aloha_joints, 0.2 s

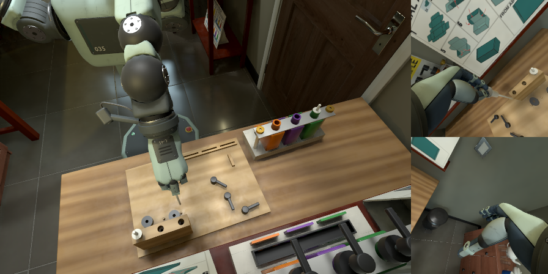R joints 170 36 40 88 78 -27 -37, 475 -331 1238, 1 1 -100, 96 -29 0, 81, tips 13 -10 103, 18 89 104, 3 90 105, -11 90 102. L joints 147 -7 -6 78 -1 -34 16, 637 207 1110, -1 0 -100, -97 -23 1, 0, tips 13 -32 105, 20 -43 105, 6 -47 106, -8 -35 50. Torso joints 697. Base. Camera 812 277 1536, -54 1 -84, 7 100 -3
[2.572, -0.127, -0.112, 1.359, -0.011, -0.600, 0.271, 0.00, 0.013, -0.032, 0.105, 0.020, -0.043, 0.105, 0.006, -0.047, 0.106, -0.008, -0.035, 0.050, 2.962, 0.634, 0.703, 1.541, 1.361, -0.469, -0.651, 1.00, 0.013, -0.010, 0.103, 0.018, 0.089, 0.104, 0.003, 0.090, 0.105, -0.011, 0.090, 0.102, 0.697, 0.000, 0.000, 0.000]

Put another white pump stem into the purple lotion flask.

[2.669, -0.063, -0.173, 1.521, -0.047, -0.530, 0.189, 0.00, 0.013, -0.037, 0.103, 0.019, -0.042, 0.104, 0.005, -0.042, 0.104, -0.008, -0.035, 0.050, 2.961, 0.635, 0.702, 1.540, 1.360, -0.468, -0.652, 1.00, 0.013, -0.010, 0.103, 0.018, 0.089, 0.104, 0.003, 0.090, 0.105, -0.011, 0.090, 0.102, 0.697, 0.000, 0.000, 0.000]
